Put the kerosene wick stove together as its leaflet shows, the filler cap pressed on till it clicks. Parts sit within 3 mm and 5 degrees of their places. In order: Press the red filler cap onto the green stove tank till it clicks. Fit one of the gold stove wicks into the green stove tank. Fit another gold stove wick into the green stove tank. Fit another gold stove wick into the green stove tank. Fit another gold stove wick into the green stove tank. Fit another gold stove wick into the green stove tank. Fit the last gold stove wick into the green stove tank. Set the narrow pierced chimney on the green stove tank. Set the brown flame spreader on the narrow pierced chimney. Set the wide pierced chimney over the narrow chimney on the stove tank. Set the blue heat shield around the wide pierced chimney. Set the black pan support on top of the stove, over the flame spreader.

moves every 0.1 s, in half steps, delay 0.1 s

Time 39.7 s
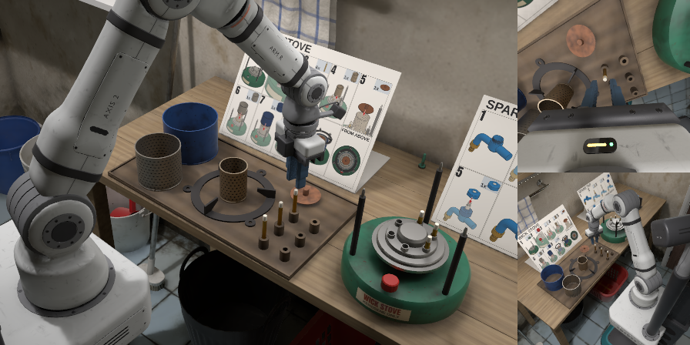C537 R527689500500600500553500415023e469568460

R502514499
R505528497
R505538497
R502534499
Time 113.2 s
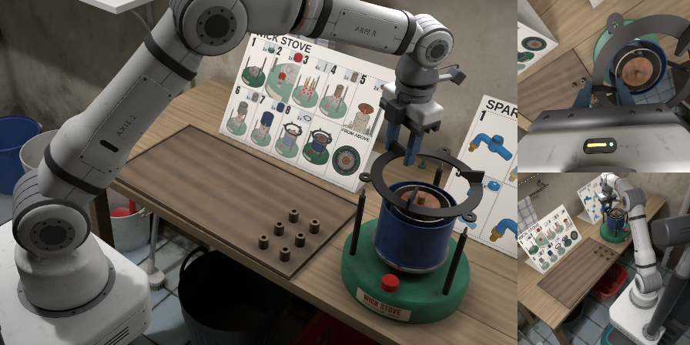C537 R572656478499600501549502413043e486576449

hold
R498498499497500497500
hold
hold
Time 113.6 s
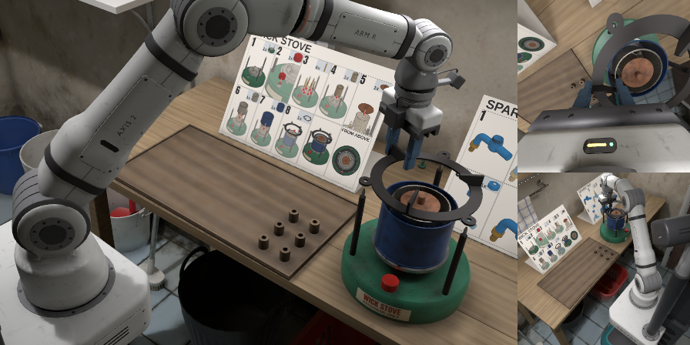C537 R572658478500600501548501413043e486576449

hold
R500496500
R500500500496500499500
R499506498
R499512498496500499500
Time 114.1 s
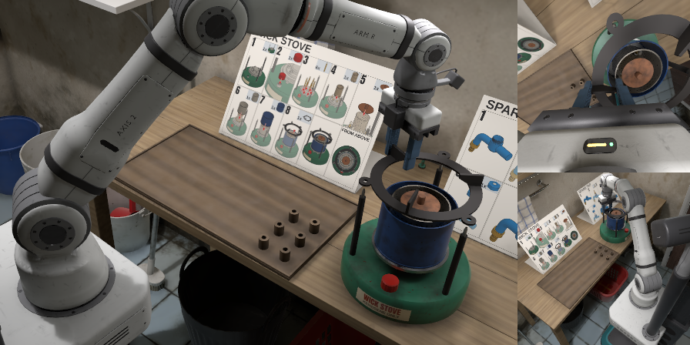C537 R572658478500600500548500413043e486576450

R499512498
R500512500
R500510500
R500510500
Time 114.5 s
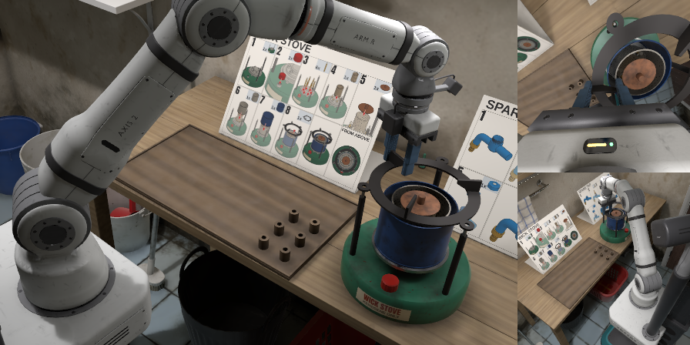C537 R572661478500600499548500413043e487577450

R500510500
R501512498
R499512498
R499508498
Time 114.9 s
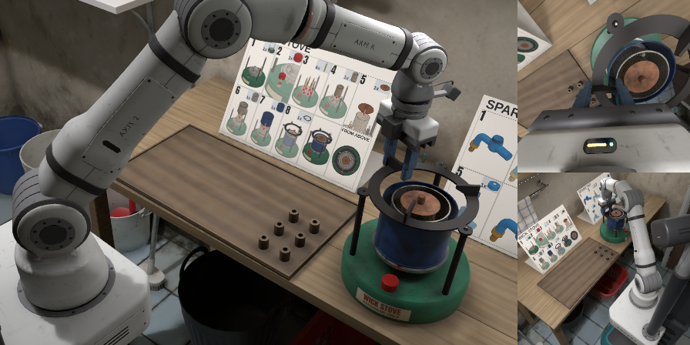C537 R572664478500600499548500413043e488578450

hold
R500498500
hold
hold
R500498500500500500513
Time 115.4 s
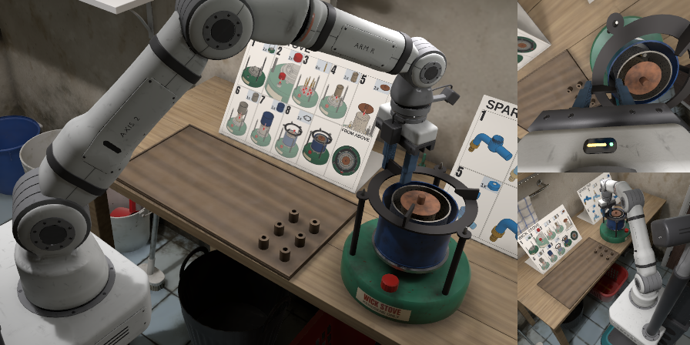C537 R572666478500600499548499413043e488578450

hold
hold
hold
hold
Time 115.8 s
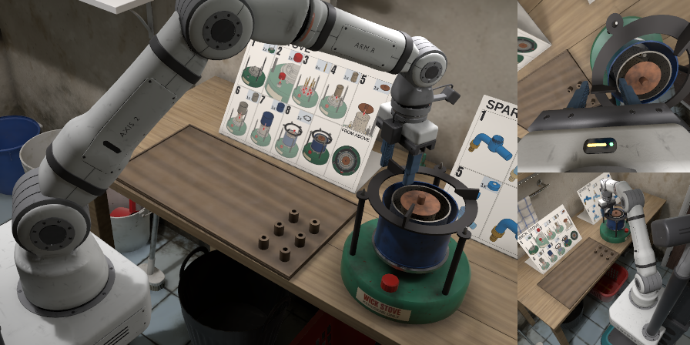C537 R572666478500600499548500413056e488578450

hold
R499484498
R498466499
R498444499
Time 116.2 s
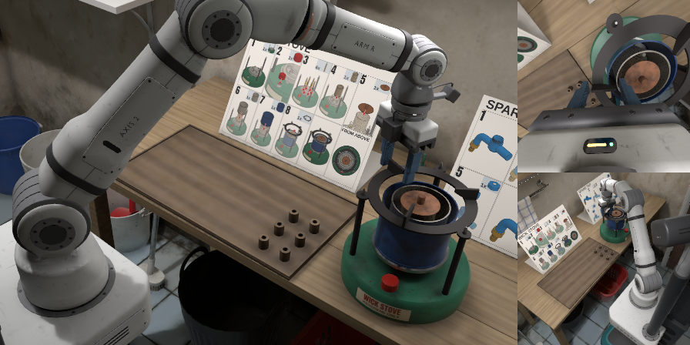C537 R572664478500600499548499413056e488578450

R494432498
R474422495
R447424488
R419442485
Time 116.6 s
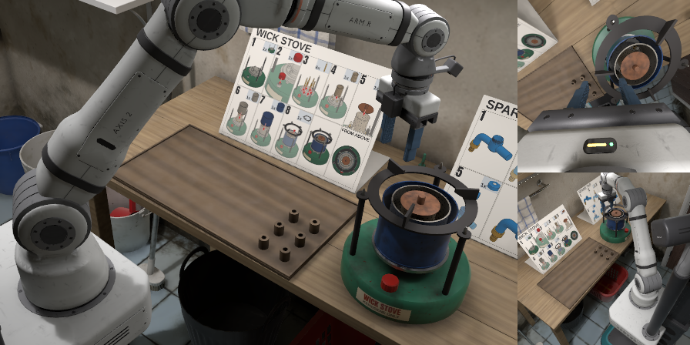C537 R569649477500600499548499413056e483574449

R402466481
R399480482
R407484482
R429488486
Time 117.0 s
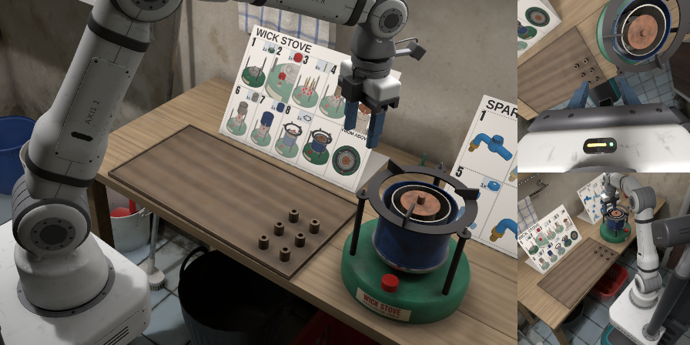C537 R549642473500600499548499413056e465562444

R451492491
R476496496
hold
R500500500
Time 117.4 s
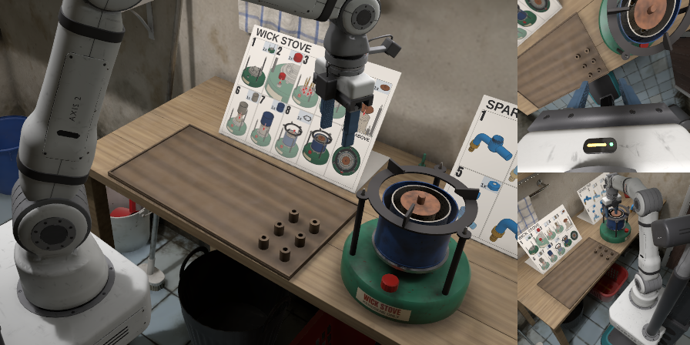C537 R540641471500600499548499413056e455558441

hold
hold
hold
hold
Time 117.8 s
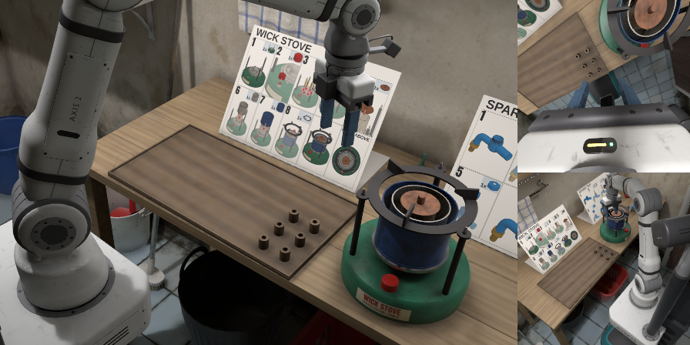C537 R540641471500600499548499413056e455558441

hold
hold
hold
hold
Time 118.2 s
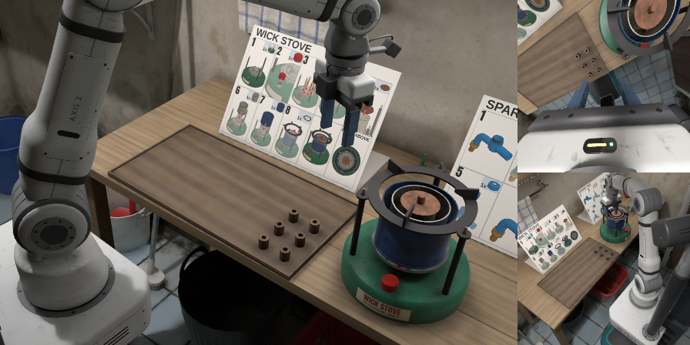C537 R540641471500600499548499413056e455558441

hold
hold
hold
hold
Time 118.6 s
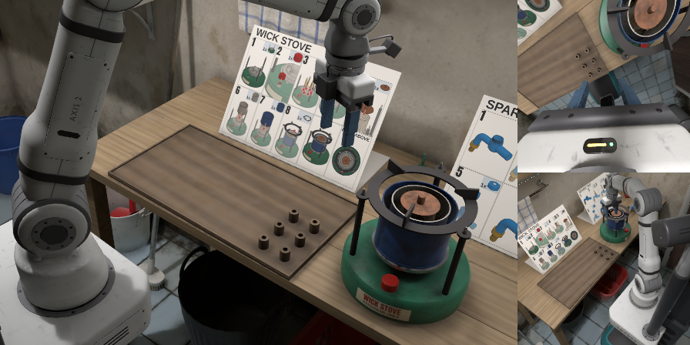C537 R540641471500600499548499413056e455558441

done
